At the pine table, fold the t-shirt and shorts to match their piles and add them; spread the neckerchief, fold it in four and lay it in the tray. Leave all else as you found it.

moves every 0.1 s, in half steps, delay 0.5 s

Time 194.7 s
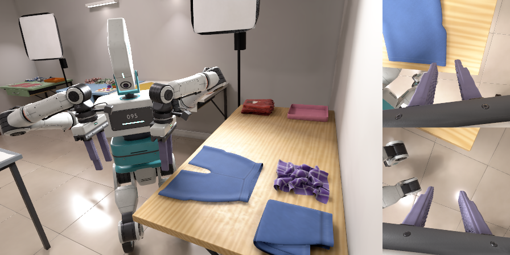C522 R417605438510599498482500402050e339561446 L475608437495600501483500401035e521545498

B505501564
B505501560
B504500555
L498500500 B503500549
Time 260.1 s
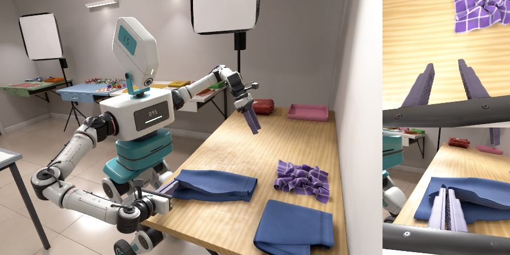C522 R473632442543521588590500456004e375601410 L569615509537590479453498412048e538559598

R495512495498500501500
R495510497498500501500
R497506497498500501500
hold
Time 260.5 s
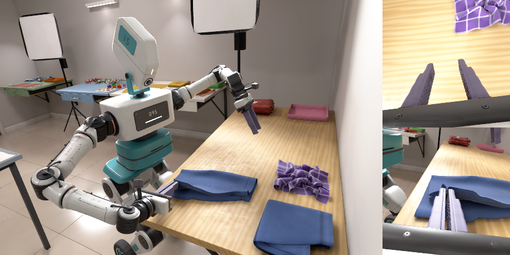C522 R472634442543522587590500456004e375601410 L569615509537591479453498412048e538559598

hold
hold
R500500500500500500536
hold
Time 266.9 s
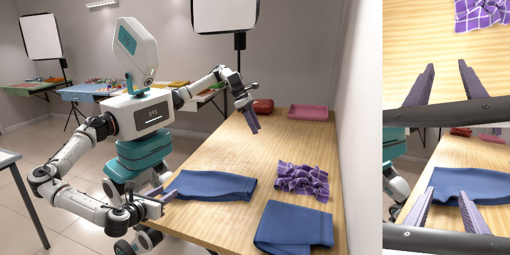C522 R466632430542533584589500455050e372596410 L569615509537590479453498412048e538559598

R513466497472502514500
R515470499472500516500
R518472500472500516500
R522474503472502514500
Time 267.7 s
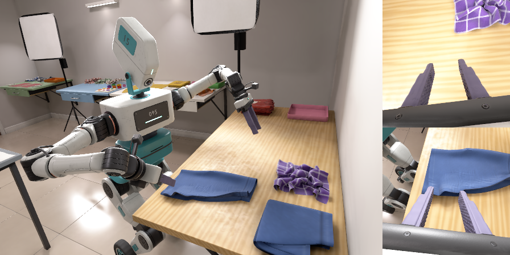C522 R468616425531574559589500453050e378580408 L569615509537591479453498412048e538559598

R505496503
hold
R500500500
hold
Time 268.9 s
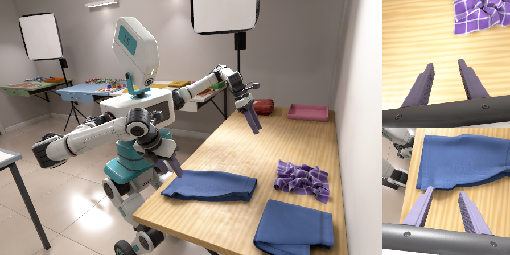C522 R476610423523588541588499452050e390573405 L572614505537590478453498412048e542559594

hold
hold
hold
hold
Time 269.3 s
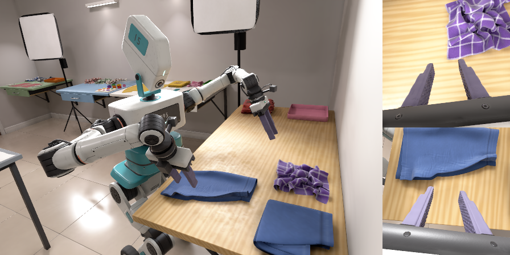C522 R488611409523588541587500450050e401573394 L585615489536591478451499413048e556559579

hold
R501504506 L486502497500494502500
R502508511498500501500 L471506491499486506503
R503512515495498503500 L456510486498478510500
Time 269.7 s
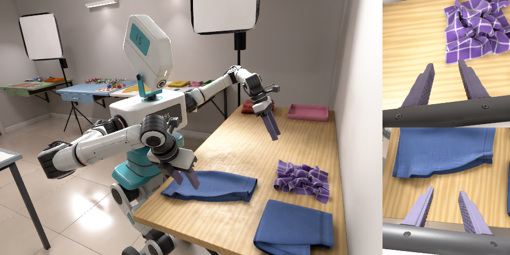C522 R488611409523588541587500450050e401573393 L585615489536591478451498413048e556559578

R503512521495498503500 L448512484497472512500
R503514521495500503500 L444512483497470514500
R502514519496500501500 L444510483495472513500
R501512521496500501500 L446510483495472513500
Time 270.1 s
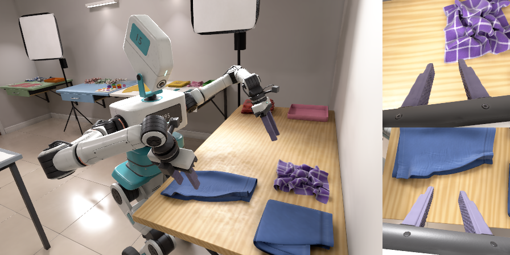C522 R488612410523589540587500450050e401573393 L582615488536591479456497410048e557558577

R504512519495500503500 L448510486497470514500
R504512519495498503500 L450510486497470514500e494480466
R502514519495498503503 L450510484497472514500
R502512519 L448510484497472512500
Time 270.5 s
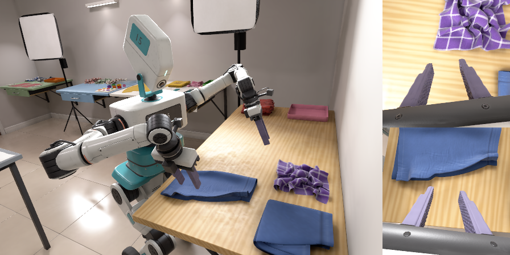C522 R488615414521591537587500451050e402573393 L570618484531594484477491403051e557555570

R504512519496500501500 L450512484497472514500
R504514519495500503500 L450510484497472514500
R504512519495498503500 L450510484495470513500
R502512517495498503500 L450510484495470513500
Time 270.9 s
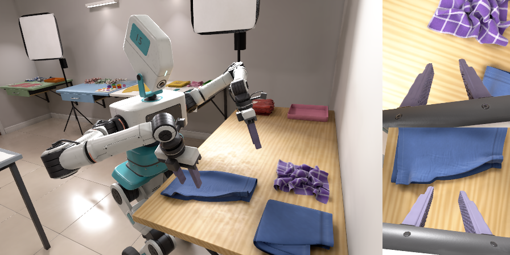C522 R489617419519592534588500452050e403573393 L559620481525596488500488401051e556551563

R502512519 L452510487497472514500
R504512519498500501500 L452510485497472514500
R502512519495500503500 L450510484497470514503
R502512519495498503500 L450510484497470512500
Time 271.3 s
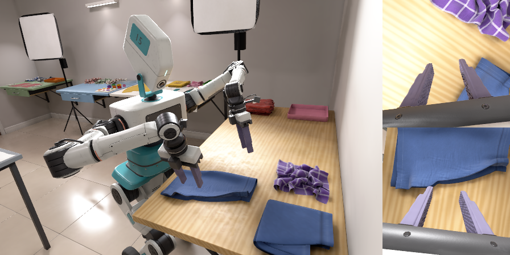C522 R490620423517594530588500452053e405572393 L548622477518598490524486404051e555549556

R504512519496498501500 L450510484495472511500
R504514519496500501500 L450510484495472513500
R502514519495500503500 L448510486497472514500e492492480
R504512519495498503500 L448510484497472514500e490490479
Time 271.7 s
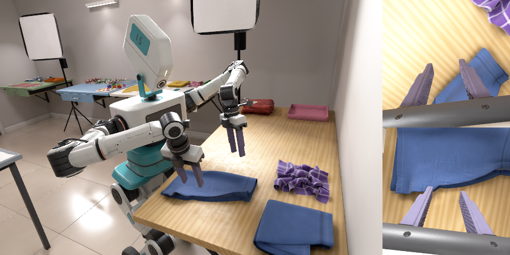C522 R490623427515595528588500453053e408572394 L537625474510599491546487412051e554548550

R504512519495500503500 L446510483497470514500e490490479
R503512521495500503500 L444510485497472514500e472466479
R501514521496498501503 L444510485497474514500e433418480
R502512517496498501500 L450510484495474511500e412406480
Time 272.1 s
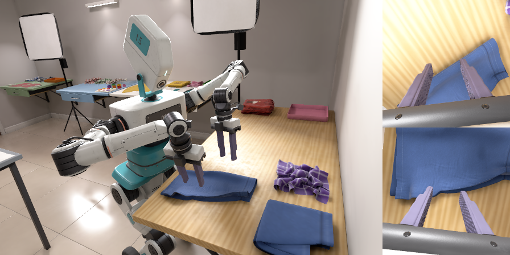C522 R491626432513596524588500453053e411572394 L525627471503599490566490425054e553547545

R503510515498500501500 L460508485496476509500e420428482
R503508513498500501500 L469506491498482508500e442456485
R502506509 L477502493497488505500e463474489
R501502504 Le482488496
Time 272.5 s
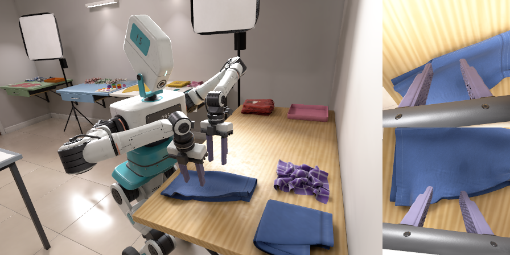C522 R492628436511597521589500454053e414571394 L514629468496599488579496439054e549543541

L498502500
hold
R500500500 L500500500
R500502500 L500500500
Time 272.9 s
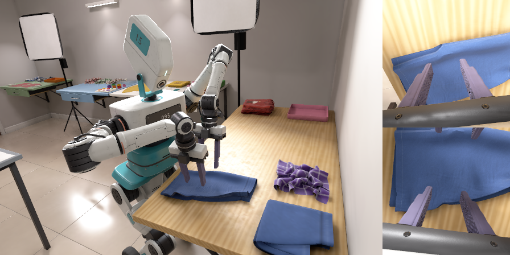C522 R492631439510598519589500454056e418570395 L506631465492599485589500454054e531526537

R500508500 L500508500
R500518500 L500518500
R498528500 L500528500e491502484
R498534500e500506498 L498534500e488500479
R500532500 L498532501e490502479
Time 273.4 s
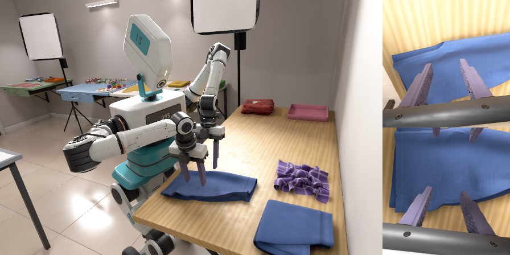C522 R492631439510598519589500454056e417570395 L505631465492598484589500454054e530525536

R500526502 L500528502e494502482
R498522500 L500520500e495504487
R499516498 L500514500e496502489
R500508500500500502497 L500508500e497502493
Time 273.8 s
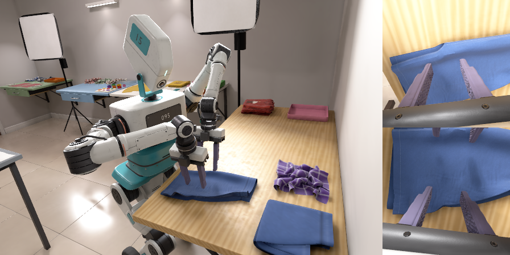C522 R492636439510598519589500454056e417572395 L505636465492598484589500454054e529526533

R500500500500500502509
hold
R500500500
hold
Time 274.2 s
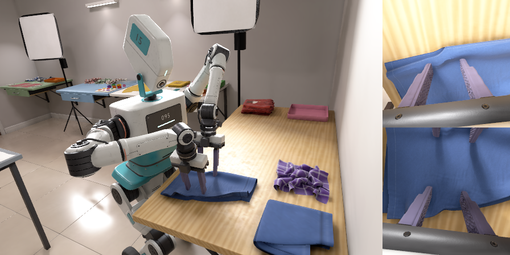C522 R492641439510598519589500454056e417574394 L505641465492598484589500454054e528526530

hold
hold
hold
hold
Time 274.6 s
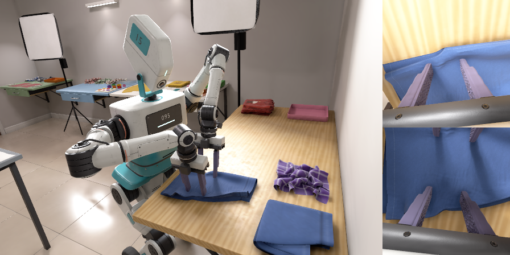C522 R492642439509598519589500454053e418574394 L505642465492598484589500454054e528526530

R501504502 L500502500
R501508502 L500504500
R501510502
R500508502 L500502500
R500510502 L500502500
L500504500
L500506498
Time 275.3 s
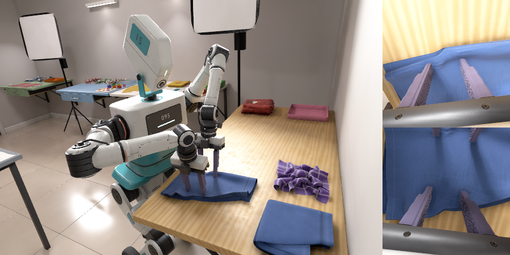C522 R492642439509598519589501454055e418574394 L505642465492598484589500454054e528526530

R500510502500500500495 L500506498502500500496
L500506498
L500506498500500500496
R500508500
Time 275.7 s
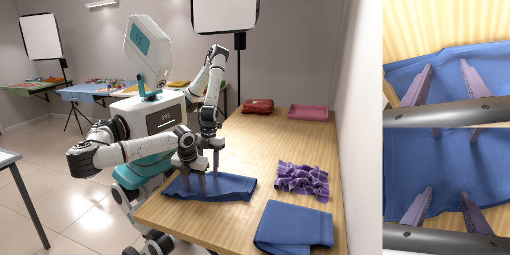C522 R492643439509598518589500454055e418575394 L505642465492598484589500454054e527526529

hold
R500508500502500500497 L500506500500500500497
hold
R500510500
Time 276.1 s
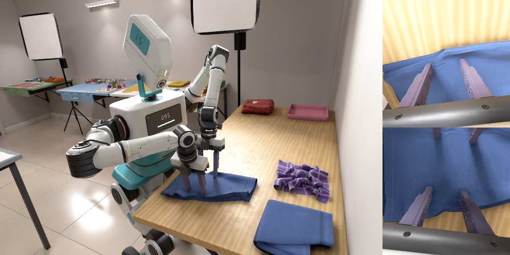C522 R492643439509598518589500454055e418575394 L505643464492599485589500454054e528527528

hold
R500508500500500500500
R500508500500500500496 L500506500500500500496
L500508500
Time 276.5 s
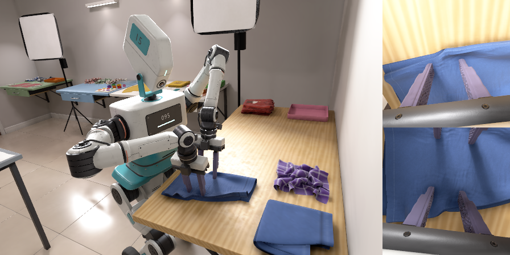C522 R492643440509598518589500454048e418575394 L505643464492598485589500454051e527527528

R500510500500500500497 L500508500500500500497
L500506500
R500510500502500500495 L500506500500500500495
hold
R500508498500500500500 L502506500
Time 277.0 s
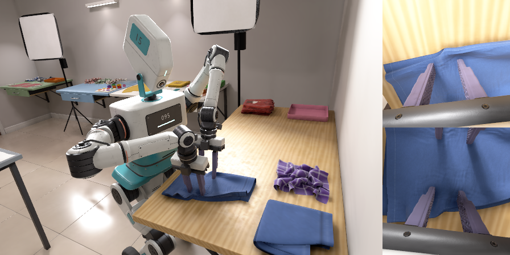C522 R492643440509598518589500454045e418575394 L505643464492598484589500454045e527527528

hold
R500510500500500500494 L502508500502500500494
hold
R500510498500500500497 L500506500
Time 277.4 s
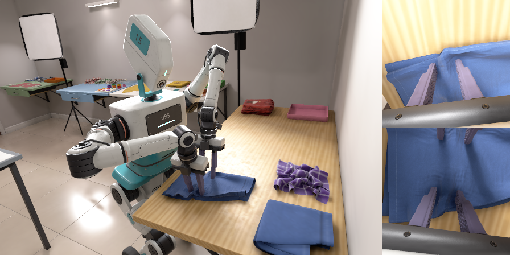C522 R492643440510598519589500454038e418575394 L505643464493598484589499455038e527527528

hold
R500510500501500502495 L502506500500500500493
hold
R500510498500500500500 L502506500
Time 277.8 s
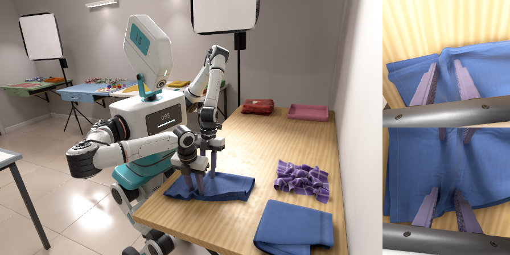C522 R492643440510598518589499454033e418575394 L505643464492599485589500455032e527527528

hold
R500510500500500500493 L502508499500500500494
hold
L502506500
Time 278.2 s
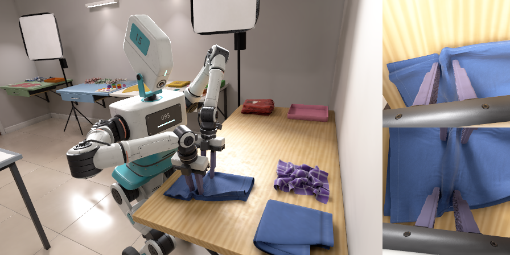C522 R493643439509598519589500454027e419575394 L505643464492598484589500455026e527527528

hold
R498510500502500500493 L502506500500500500493
hold
R498510500 L500508500
